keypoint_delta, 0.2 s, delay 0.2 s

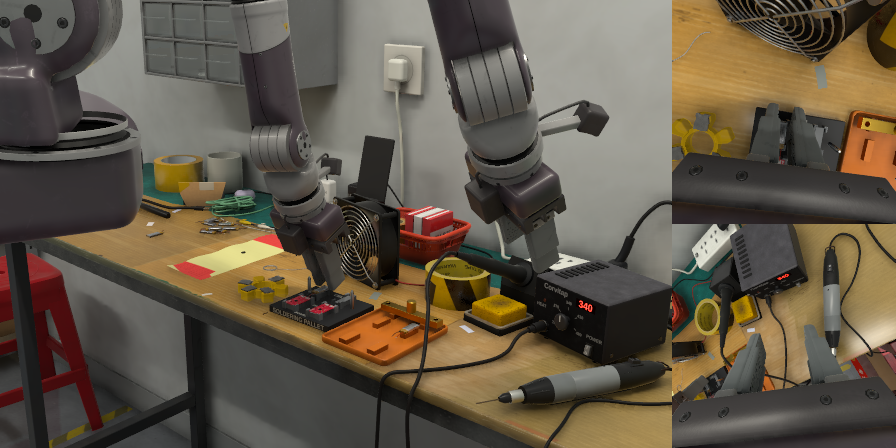R 207 274 818, 32 82 47, 43 31 -85, 44. L -10 413 1081, 27 91 31, 75 1 -66, 15. Base. Camera 451, 0 30 96, 100 0 0

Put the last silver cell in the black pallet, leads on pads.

R500500500 L520471479504501496498501502 B500500500
